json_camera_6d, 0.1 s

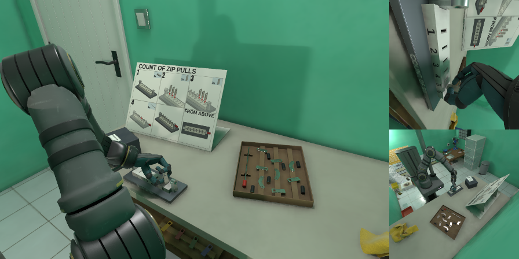R -81 149 715, 65 76 -5, 57 -44 70, 5, tips 16 26 91, 15 49 92, 6 38 55. Base. Camera 507, -5 -87 -48
{"arm": {"position": [-0.081, 0.149, 0.715], "rotation": [-0.508, 0.479, 0.715, 0.568, -0.438, 0.697], "gripper": 0.005, "thumb": [0.016, 0.026, 0.091], "index": [0.015, 0.049, 0.092], "middle": [0.006, 0.038, 0.055]}, "base": [0.000, 0.000, 0.000]}

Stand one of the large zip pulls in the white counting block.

{"arm": {"position": [-0.081, 0.151, 0.716], "rotation": [-0.508, 0.480, 0.715, 0.568, -0.438, 0.697], "gripper": 0.000, "thumb": [0.015, 0.030, 0.090], "index": [0.016, 0.045, 0.090], "middle": [0.006, 0.037, 0.054]}, "base": [0.000, 0.000, 0.000]}
